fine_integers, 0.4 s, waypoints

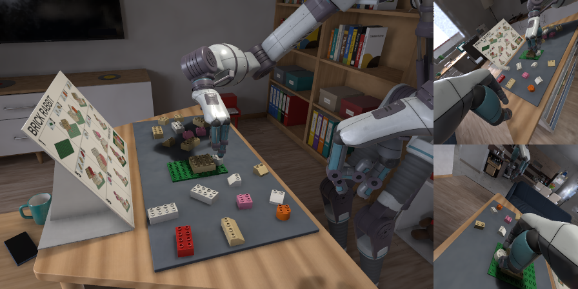R 617 -39 67, -1 6 -100, 7 100 6, 12, tips 22 34 153, 24 78 155, 9 54 92. L 510 353 178, 0 0 -100, -85 53 0, 3, tips 21 -41 153, 24 -75 155, 8 -54 93. Camera 864 662 471, -29 -84 -47, -95 32 1
61730,-3862,6681,-1074,-31289,-921,1188,2158,3369,15340,2370,7780,15537,891,5414,9232,51039,35343,17832,15187,-27447,24,335,2140,-4091,15332,2381,-7532,15497,806,-5401,9314

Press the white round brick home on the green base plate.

61853,-3941,6479,-2499,-31162,-1211,142,2166,4113,15343,2468,7134,15536,890,5418,9247,51045,35337,17838,15188,-27448,19,380,2150,-4067,15358,2350,-7592,15507,800,-5394,9316
